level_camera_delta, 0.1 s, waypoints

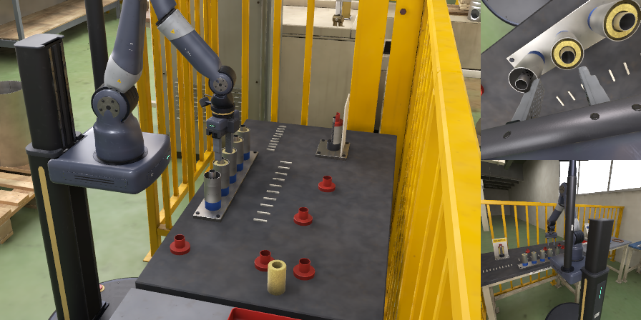R -47 744 1518, 0 100 0, 50 0 86, 51. Base. Camera 908, 0 45 89, 100 0 0

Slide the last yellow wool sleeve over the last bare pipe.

R525490425501500501509 B500500500
